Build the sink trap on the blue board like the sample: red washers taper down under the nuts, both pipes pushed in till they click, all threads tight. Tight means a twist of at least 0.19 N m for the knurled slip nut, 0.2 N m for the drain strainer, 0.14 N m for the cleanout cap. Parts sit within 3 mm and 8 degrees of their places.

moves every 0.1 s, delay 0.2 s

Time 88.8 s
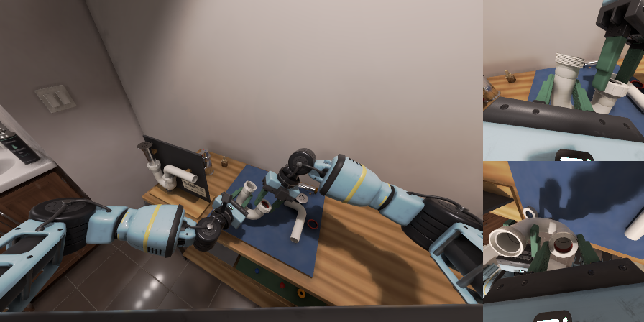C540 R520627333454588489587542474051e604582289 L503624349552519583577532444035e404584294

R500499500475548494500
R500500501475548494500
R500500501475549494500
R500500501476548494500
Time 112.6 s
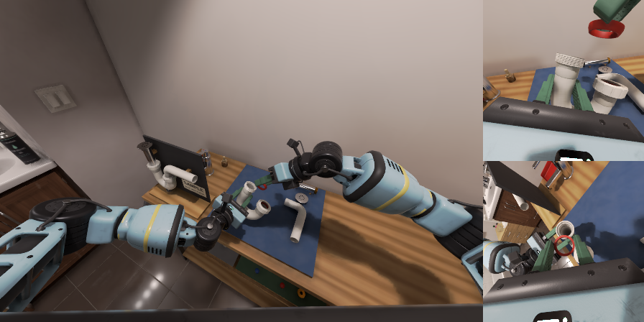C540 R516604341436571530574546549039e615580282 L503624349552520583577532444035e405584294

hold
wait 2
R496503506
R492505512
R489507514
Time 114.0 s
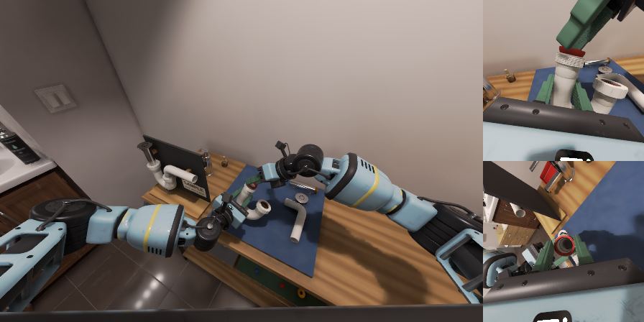C540 R509610348435570530573547549039e607584287 L503624349552520583577532444035e405584294

hold
hold
R500501500500500500533
hold
hold
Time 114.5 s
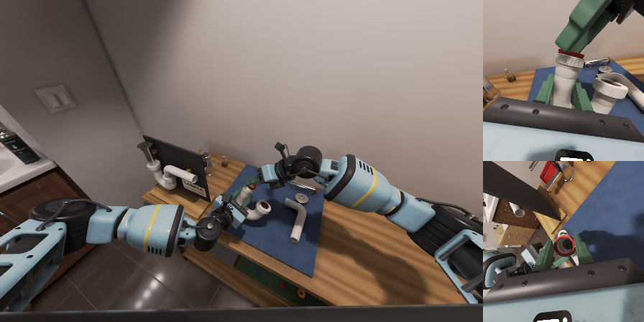C540 R509611348435570530573547549039e606584287 L503624349552520583576532444035e405584294

hold
hold
hold
R503496498
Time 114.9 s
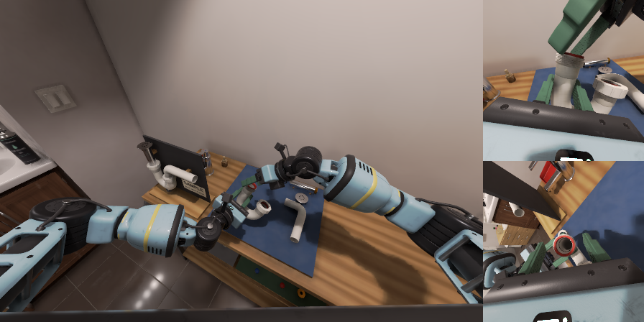C540 R509611348435570530573547549072e606585287 L503624349552520583577532444035e405584294

R510489495
R514485494499501498500 L501500498500501500500
R513486493496502494500 L503500494499503499500
R503496494492503489500 L507500487498505497500
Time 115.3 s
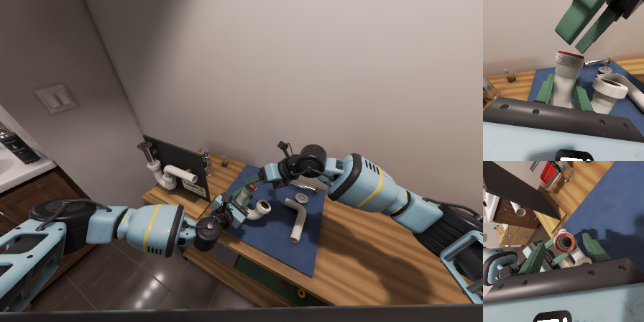C540 R512608347436570530574547549072e608584286 L503624349552520583576532444035e405584294

R487511498489504485500 L511500478498507496500
R473525501488505483500 L514500472497508496500
R465531503488506482500 L516500468497508496500
R463534503489506483500 L517500466497508496500
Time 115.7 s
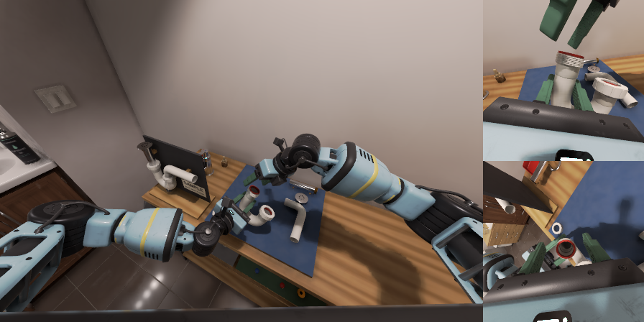C540 R512608345447581525582540541072e604579291 L506624343558520579573528438035e403585293

R462535502491505484500 L516500467498508496500
R464535501492505485500 L515500469498507496500e503506499
R466533500493505486500 L515499471498507497500e505504500
R471530499494505487500 L513499475498506498500
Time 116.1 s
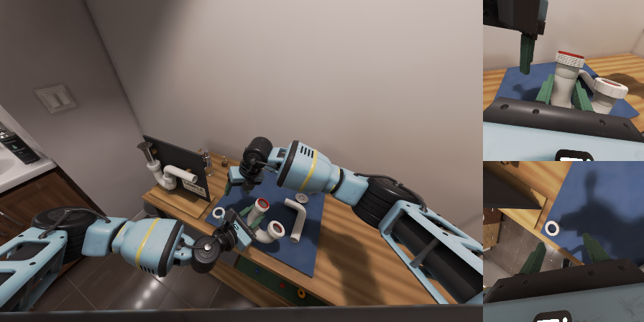C540 R496622346471595513593524528072e579578301 L513624329568519570567522429035e404588291

R475526497495504489500 L511500479498505498500
R479524496495503490500 L509501481498505498500
R483519496496503492500 L508501485498504498500
R489512497498502494500 L505500490498503498500
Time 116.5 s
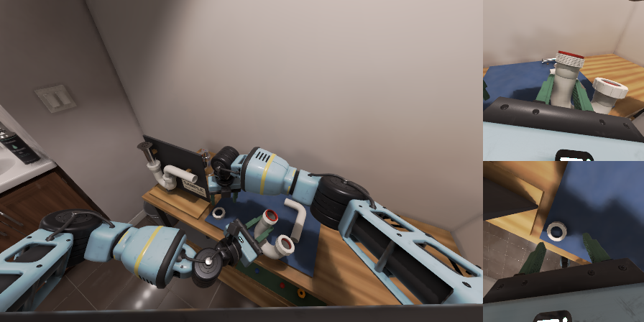C540 R483636346491600504598508519072e554578303 L519624318575519563561517423035e406590291

R496506499
hold
hold
R500500500
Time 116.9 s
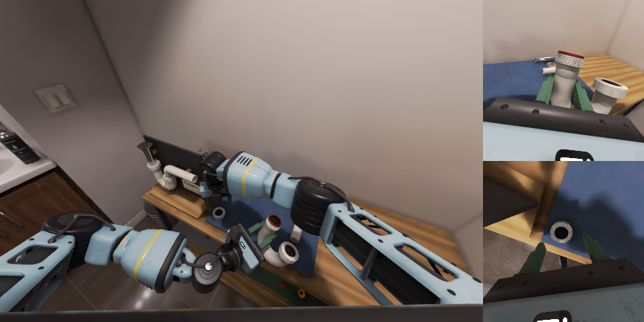C540 R478642345500600500599500516072e541578301 L521624313578518559558514420035e406592290

L500500500
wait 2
R498508500
R496517500
R496520500
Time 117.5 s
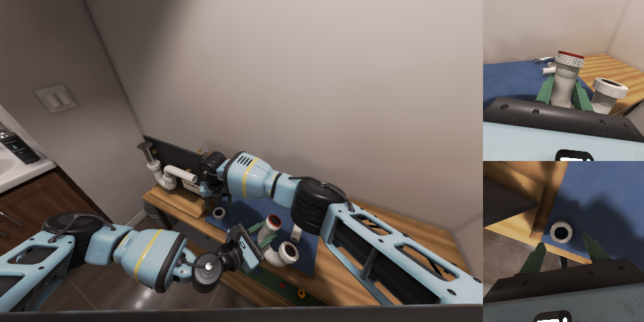C540 R478642345500600500599500517072e541578301 L521625314578518560558514420035e406592290

R498519500
R499517500
R500514500
R500511500
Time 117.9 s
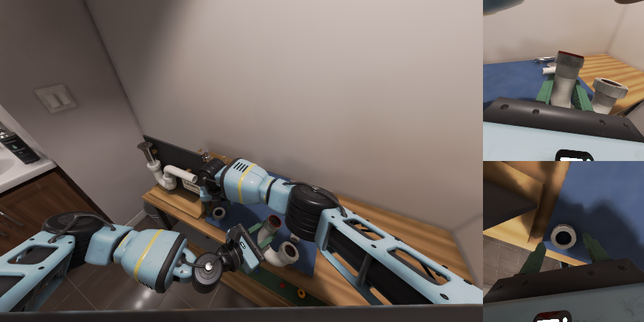C540 R477649345500600500599500517072e537580298 L521625314578518560558514420035e406592290

R500509500
R500505500
hold
hold
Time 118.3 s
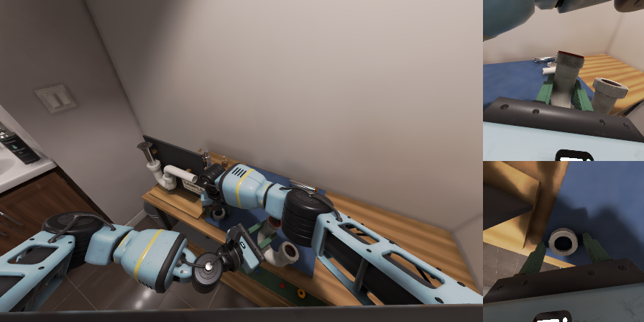C540 R477654345500600500599500517072e535582297 L521625314578518560558514420035e406592290

R500500500500501500460
R500500500500501500460
R500500500500500500460
R500500500500500500460
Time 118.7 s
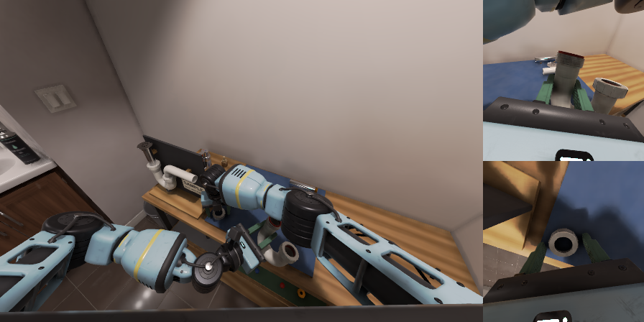C540 R477655345500600500599500516064e535583297 L521625314578518560558514420035e406592290

R500500500500500500490
R500500500500500500490
R500500500500500500490
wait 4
R500489500
R501477501500498500500 L500500501
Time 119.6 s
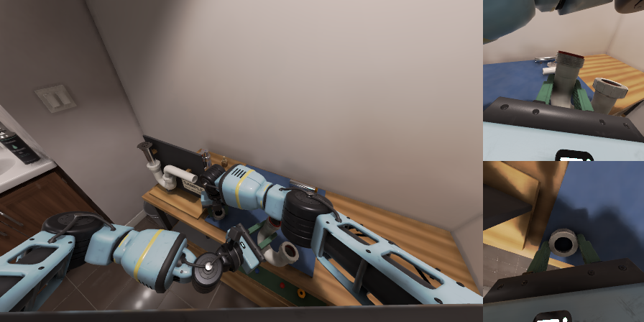C540 R477655345500600500599500516053e535583297 L521625314578518560558514420035e406592290

R503467502499491502500 L499500503501499500500
R507462501499483504500 L498500507501497501500
R516456504499473507500 L497501514501496501500
R524453506499465509500 L496501522502495500500
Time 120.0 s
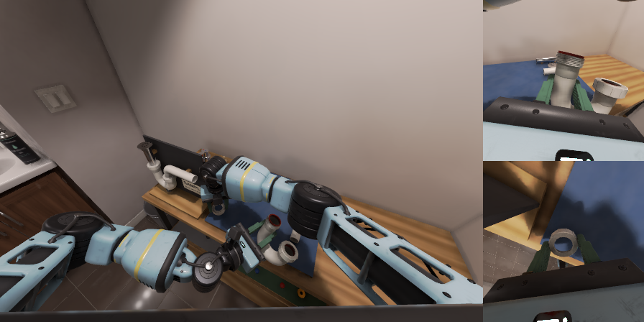C540 R477646345499600500598501522053e539579299 L521625314578518560558514420035e406592290

R530454508500462510500 L495501527502494500500
R533456507502462510500 L494500529501494500500
R536457507503463510500 L493499531501495501500e502493506
R538459506504463510500 L493499532502495501500e502492506
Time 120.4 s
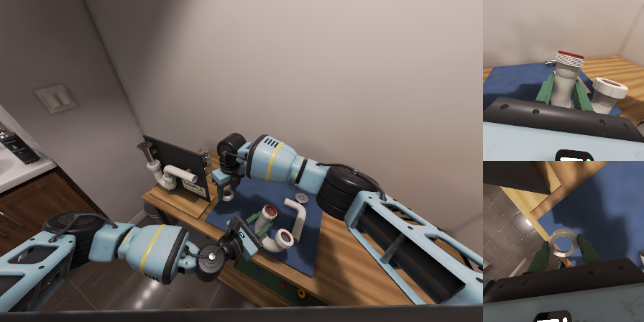C540 R489624348486599496571512569052e557572305 L519625324572517567565517426035e407592290

R539464505505464511500 L493498533502494500500e503494505
R539468504506465511500 L492497532501494500500
R535477502506468510500 L493497529501495501500
R530483500506472509500 L494495525502496501500
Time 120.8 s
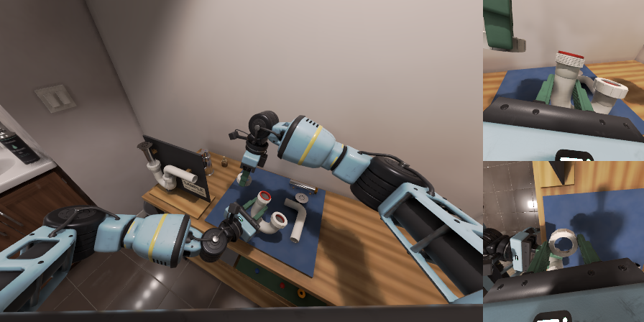C540 R505607350474596493522513597052e576566305 L516624338567516573571519432035e408589292

R524490499506477508500 L495495519501497500500
R518494498505482506500 L497496514501497500500
R509498498503490504500 L498498508
R503499500
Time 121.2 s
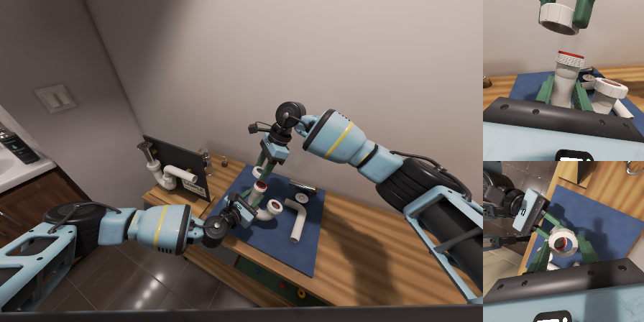C540 R517601350465593489482504598052e589565302 L513622348562515577574521436035e409587294

hold
hold
hold
hold
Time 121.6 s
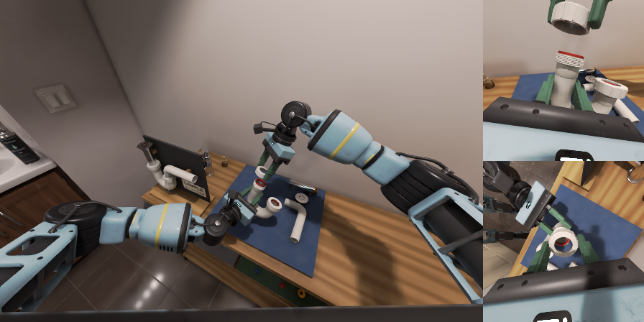C540 R519600349464592489476502597053e591566301 L513622350561515578575521437035e409587294

hold
R500507497
R500514495500500499500
R500517495
R499515497
R497512498
